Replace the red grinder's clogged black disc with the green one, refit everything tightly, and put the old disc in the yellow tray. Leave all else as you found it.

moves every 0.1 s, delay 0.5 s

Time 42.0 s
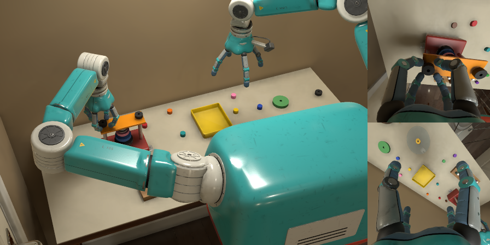C545 R536730537499600500404499472126t500427623i572500623m500572623r428500623e602660512 L435763513500600500558500581032t500523623i523500623m500477623r477500623e422712441

L501499499501559500500
L500498499501558500500t500495500i497500501m500505500r504500501
L500498499500558500500t500494500i496500501m500506500
L500499499500555500500t500494499i496500500r505500500
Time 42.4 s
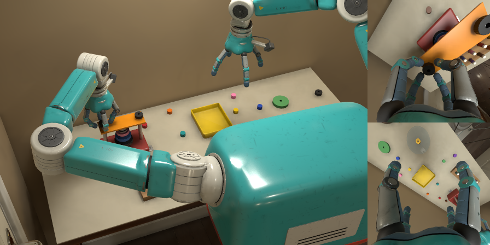C545 R536730537499600500404499472126t500427623i572500623m500572623r428500623e602660512 L435763513500600500598500518032t500523623i523500623m500477623r477500623e422713442

L500499500500534500500t500498499i498500499m500502499r503500499
L500499499500512500500t500494497i492500496m500509496r509500496
Lt500488494i484500492m500517491r516500492
Lt500484492i478500488m500523487r522500488
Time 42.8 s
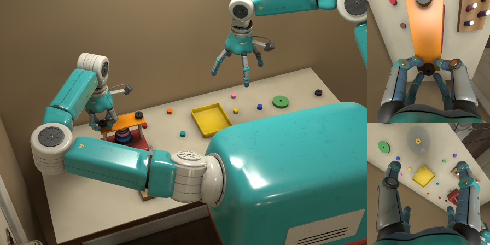C545 R536730537499600500404499472126t500427623i572500623m500572623r428500623e602660512 L435763513500600500577500436028t500521624i522500623m500479624r478500624e422713441

L501498499500496501500
L501497500500476501500
L501497500500454500500r519500489
L500497500501444500500i480500489
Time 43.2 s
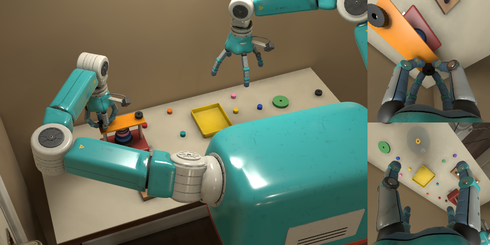C545 R536730537499600500404499472126t500427623i572500623m500572623r428500623e602660512 L435763513500600500545500411020t500517623i517500622m500483623r483500622e422714441

L500498499501441500500
L500498499500441500500
L500497500500442500500
L500497500500442500500e501494501
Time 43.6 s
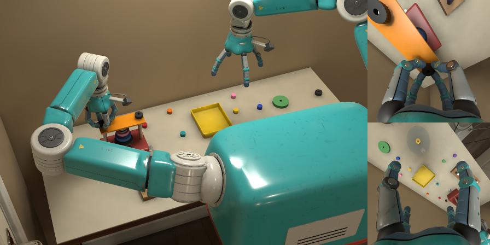C545 R536730537499600500404499472126t500427623i572500623m500572623r428500623e602660512 L435763513499600500565500424019t500516622i516500622m500484623r484500622e422714442

L500498499500441500500
L500497499500441500500
L500497499500441500500
L500498499500442500500
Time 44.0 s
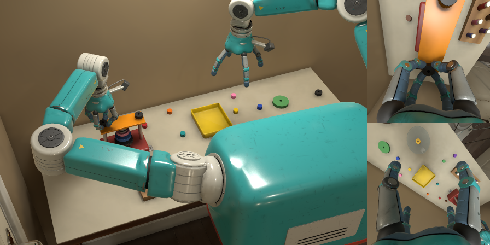C545 R536730537499600500404499472126t500427623i572500623m500572623r428500623e602660512 L435763513500600500600500500019t500516622i516500622m500484622r484500622e422713442

L500498499500441500500
L500497499500441500500
L500497499500442500500
L500498499500441500500
